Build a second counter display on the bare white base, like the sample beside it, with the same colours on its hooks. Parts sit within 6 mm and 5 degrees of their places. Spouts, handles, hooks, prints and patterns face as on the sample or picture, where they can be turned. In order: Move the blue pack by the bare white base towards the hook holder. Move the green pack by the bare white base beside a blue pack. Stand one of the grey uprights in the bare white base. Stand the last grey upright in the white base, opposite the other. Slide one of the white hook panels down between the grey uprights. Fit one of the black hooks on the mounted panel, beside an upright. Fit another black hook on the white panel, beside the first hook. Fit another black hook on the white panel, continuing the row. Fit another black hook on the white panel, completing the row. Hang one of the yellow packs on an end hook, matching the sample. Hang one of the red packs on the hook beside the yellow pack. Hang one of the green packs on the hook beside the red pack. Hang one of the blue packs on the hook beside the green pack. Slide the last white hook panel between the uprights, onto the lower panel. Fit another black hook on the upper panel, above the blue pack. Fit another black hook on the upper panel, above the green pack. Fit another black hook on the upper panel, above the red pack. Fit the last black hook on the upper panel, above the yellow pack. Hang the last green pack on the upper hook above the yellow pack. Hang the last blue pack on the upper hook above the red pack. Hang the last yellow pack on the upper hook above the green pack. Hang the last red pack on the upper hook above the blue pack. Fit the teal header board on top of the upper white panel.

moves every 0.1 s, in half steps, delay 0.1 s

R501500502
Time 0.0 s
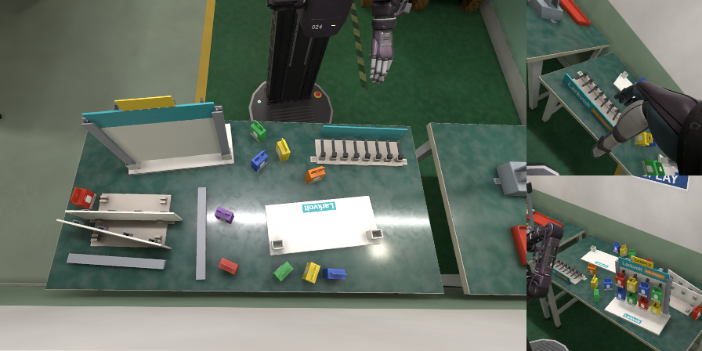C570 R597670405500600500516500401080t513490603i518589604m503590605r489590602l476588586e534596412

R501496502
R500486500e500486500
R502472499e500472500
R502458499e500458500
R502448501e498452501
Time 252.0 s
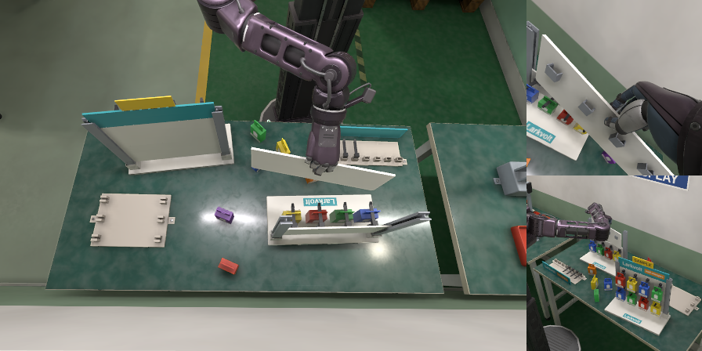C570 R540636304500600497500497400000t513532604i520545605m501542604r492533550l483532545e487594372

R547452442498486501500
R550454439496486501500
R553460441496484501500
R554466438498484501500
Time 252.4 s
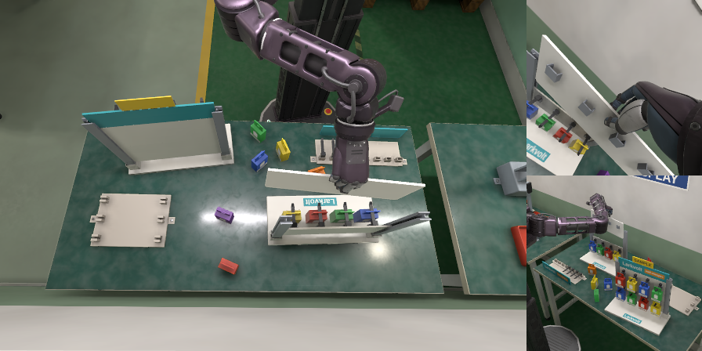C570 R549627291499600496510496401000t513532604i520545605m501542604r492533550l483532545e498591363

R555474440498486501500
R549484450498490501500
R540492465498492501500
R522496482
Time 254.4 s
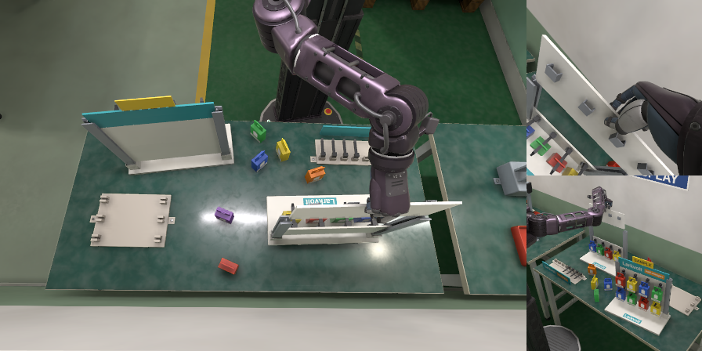C570 R560626280501600496520496402000t513532604i520545605m501542604r492533550l483532545e512590357

R503508503
R501510504
R501512504
R501510504
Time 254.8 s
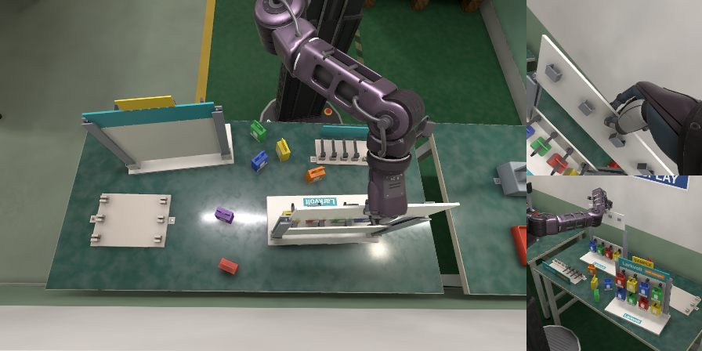C570 R560628280501600496520496402000t513532604i520545605m501542604r492533550l483532545e512591357

R503510503
R503510503
R502510501
R501508502
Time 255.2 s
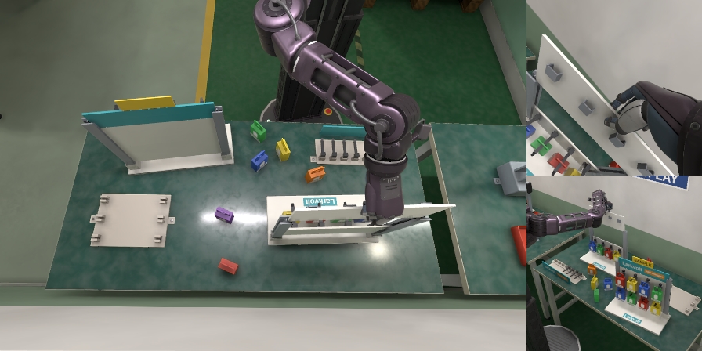C570 R560631280501600496520496402000t513532604i520545605m501542604r492533550l483532545e512592357

R501508504
hold
hold
hold
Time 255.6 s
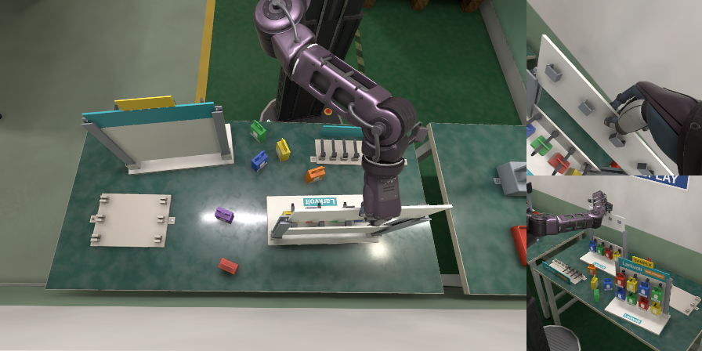C570 R560632280501600496520496402000t513532604i520545605m501542604r492533550l483532545e512593357

R502524501
R502550501
R503576503e505528505
R501580504500502500500
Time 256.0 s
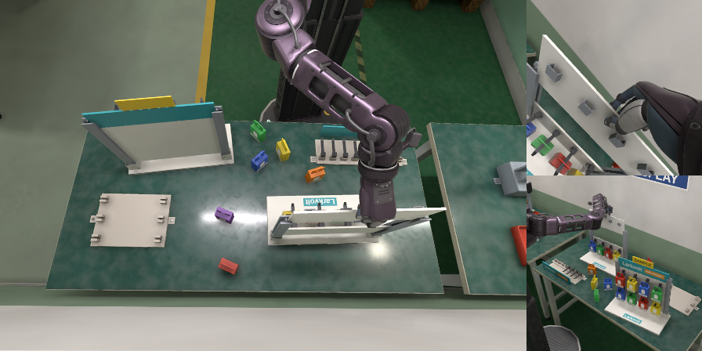C570 R560641280501600496520496402000t513532604i520545605m501542604r492533550l483532545e513597358

R501584504
R501584504
R503580503
R502570501
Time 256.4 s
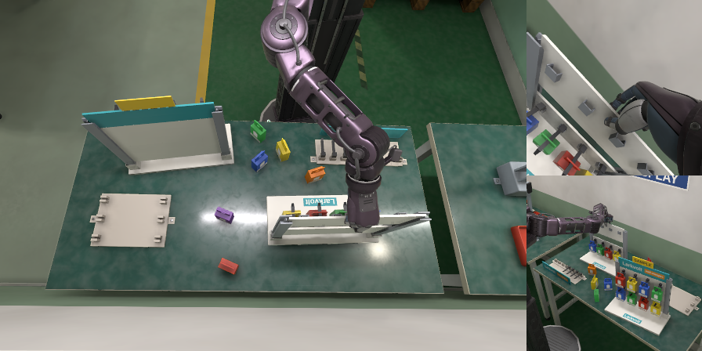C570 R560657280501600496519496402000t513532604i520545605m501542604r492533550l483532545e516604359

R502552499
R501532496
R501512496
hold
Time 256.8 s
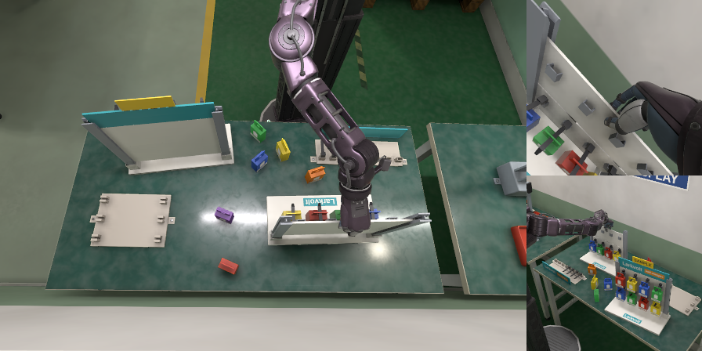C570 R560665279501600496519496402000t513532604i520545605m501542604r492533550l483532545e520608359

hold
Rt501515494i498492497m502493496
Rt500505498i499497499m501498499
Rt500499500i500501500m500501500
Rt500497500i500503500m499503500
Rt500496500i500505500m498505500
Rt499488500i500513500m500515501r500500502l500500502
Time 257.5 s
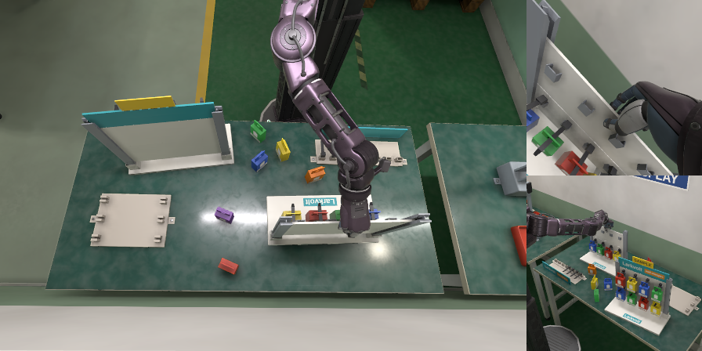C570 R560665279501600496519496402005t513528604i519548605m501545604r492533550l483532545e520607359

Rt499488500m501513501l500500503
Rt500493500m503510500r500501504l500500502
Rm503504500l500500501
Rt500501500r500501503l500500501
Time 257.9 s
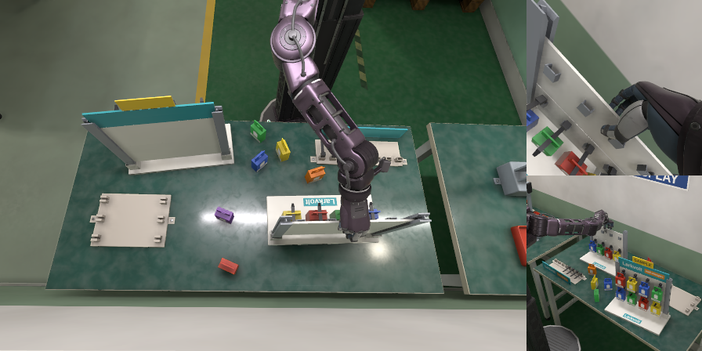C570 R560665279501600496519496402027t513518604i519559605m503558605r492534553l482532548e520607359

R503496503m502501500r500500502
R503476503m502501500l500500501
R501454504
R501444504l500501501
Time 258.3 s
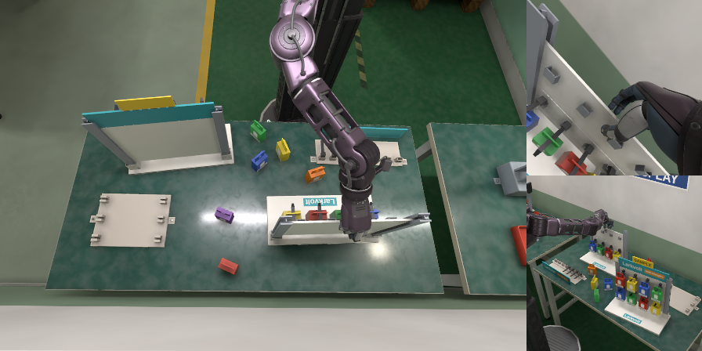C570 R560661279500600496519496402027t513519604i519559605m505559605r492534555l482532549e518606359

R501450504
R501468504
hold
hold
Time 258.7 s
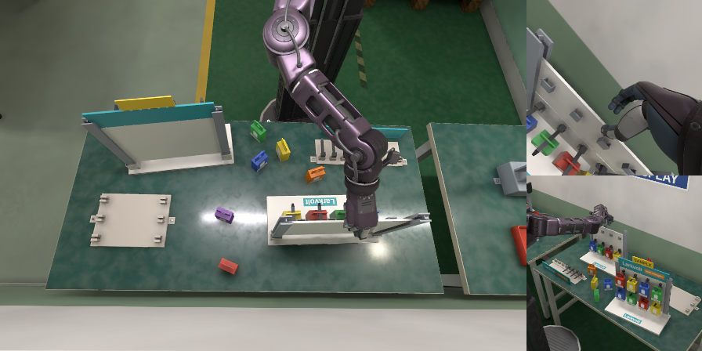C570 R560655279501600496519496402027t513519604i519559605m505559605r492534555l482533550e516603359

hold
Rt500499500i500501501m500499500
Rt500493501i499509502m499493497
Rt500483502i497519502m499480481
Rt500475500i495524499m499480468
Rt500477498i495521497m501486466
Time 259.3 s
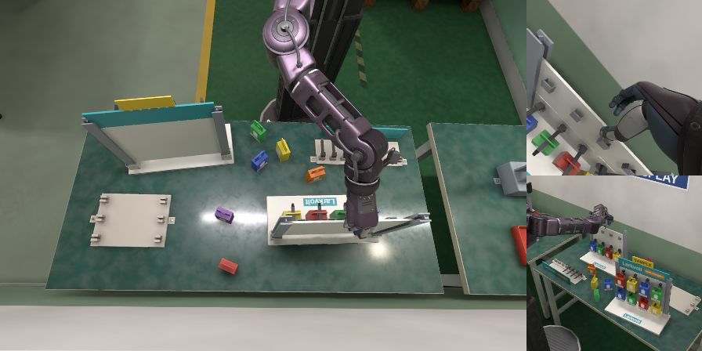C570 R560655279501600496519496402038t512509606i518573608m504545595r492534555l482533550e516603359

Ri496512497m501497478
Rt500493498m501498490
Rm500499495
Rm500499496
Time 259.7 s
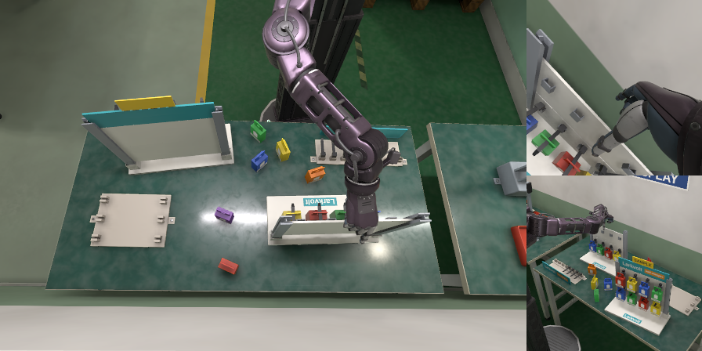C570 R560655279501600496519496402060t512490603i513588604m505537566r492534555l482533550e516603359

R506498515497496503500t500515501i499489501
R513498536493488506500t500511501i499484501
R522502562490480509500t500514501i500485501e455502516
R529506581488472511500t500510500i500488500
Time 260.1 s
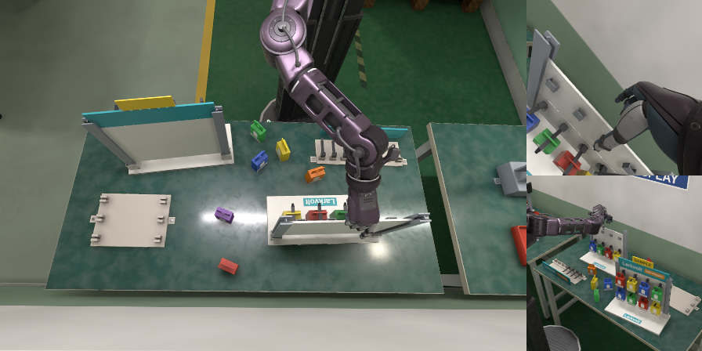C570 R561655283498600493524494403043t513501605i512576605m505536563r492534555l482533550e511604361

R534514592487468514500t500512500i500487500
R535522594485464514500t500511500i500488500
R536530592483464515500t500509500i500495500
R535536586485466514500t500508500i500495500
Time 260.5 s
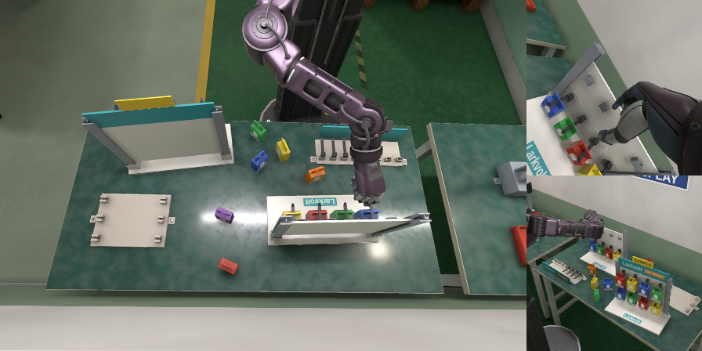C570 R567658300492598482546488412023t513513605i513562605m505536562r492534555l482533550e503607365

R536544584486466516500t501504499i501492499m500500499
R533550580486466516500t500502500i500496500m500501500
R535558580486464516500t501509498i501491498m500500499
R535564578485464514500t501519495i502484495m500500498r500500498l500500498e503534518
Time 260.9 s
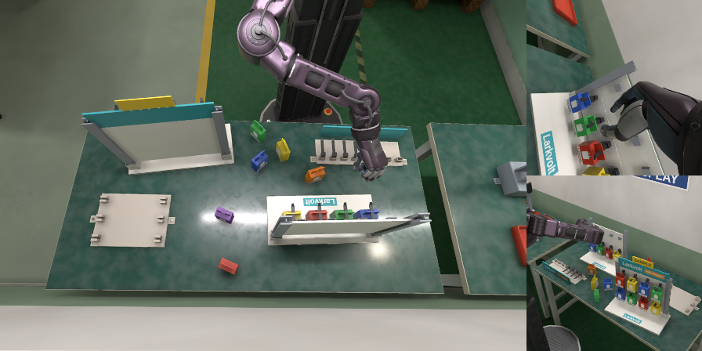C570 R574667315487594470566485426015t513519604i513557605m505537562r492534555l482533550e502614369

R534568576483466515500t500501500i500502500m500500501r500500501l500500501
R534574574483466515500m500500501l500500501
R535574571485466514500
R533576570485466514500i499505501
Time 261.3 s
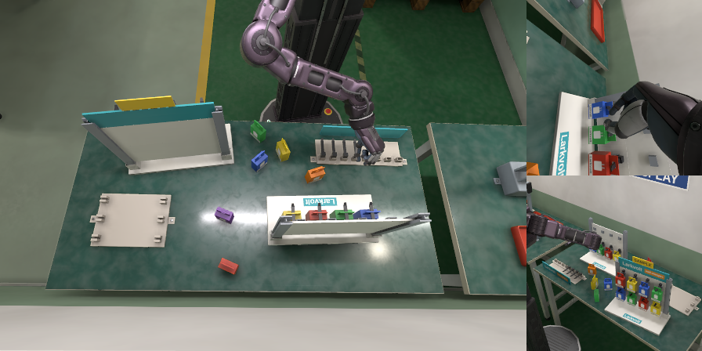C570 R580681329487589456583486446010t513524604i513556605m505537562r492534556l482533550e505623374

R533578570486464516500
R533578572484464517500e527542524
R533574570483466515500e531540523
R533576572485466514500
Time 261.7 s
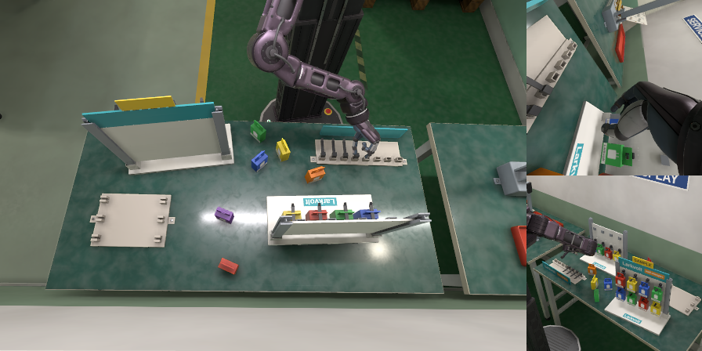C570 R587695343489582444594491468014t513521604i513558605m505537562r492534556l482533550e510631379

R530574569485466514500
R529572565485468514500
R525562556488472511500
R521546540492480508500
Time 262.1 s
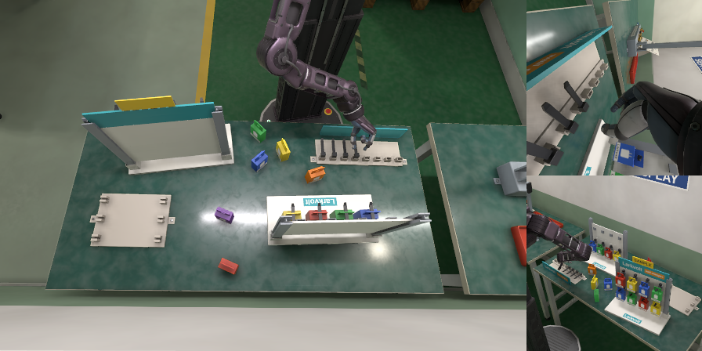C570 R593710355495575434600498491014t513521604i513558605m505537562r492534556l482533550e517639385

R512526524495488505500
R507512513497494503500
hold
hold
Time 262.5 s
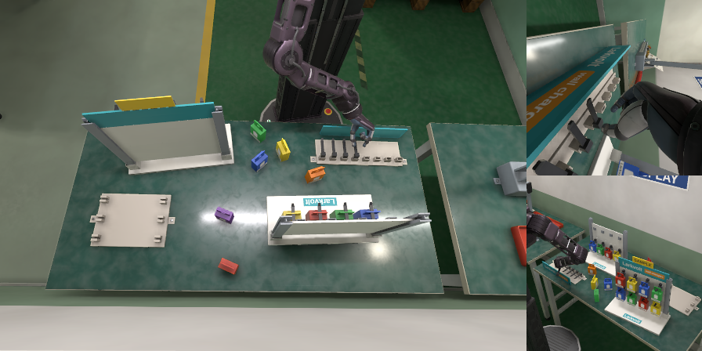C570 R595714359498573432600501499014t513521604i513558605m505537562r492534556l482533550e519641387

R500500500
R501502498
R500516484
R501530471501500498500
R500536467
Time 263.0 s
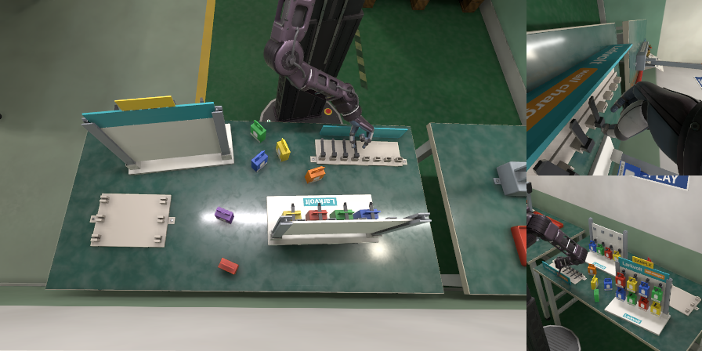C570 R595717356499573432600501499014t513521604i513558605m505537562r492534556l482533550e520642387

R499532471
R499520482
hold
hold
